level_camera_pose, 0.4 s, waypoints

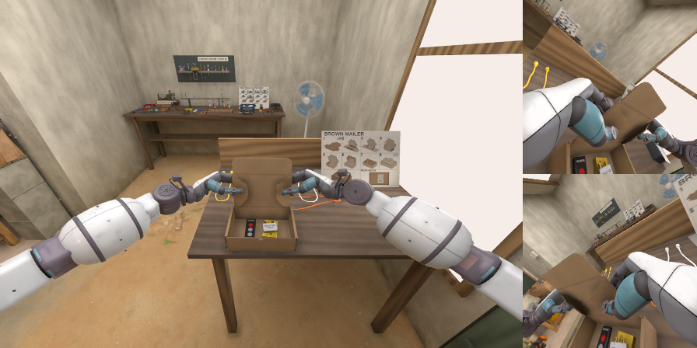R 92 421 585, -93 37 -2, -3 -2 100, 15, tips 20 38 153, 30 74 155, 6 73 154. L -83 420 587, 98 19 -10, -11 3 -99, 16, tips 21 -39 152, 30 -76 154, 6 -74 154. Base. Head 0 31. Camera 1413, 0 52 85, 100 0 0
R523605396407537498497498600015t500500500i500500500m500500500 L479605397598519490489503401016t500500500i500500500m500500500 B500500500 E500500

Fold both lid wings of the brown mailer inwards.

R522605396407537498497498600000t503525493i500486495m500491497 L480605397598519491490504401000t501495499i500505499m500503499
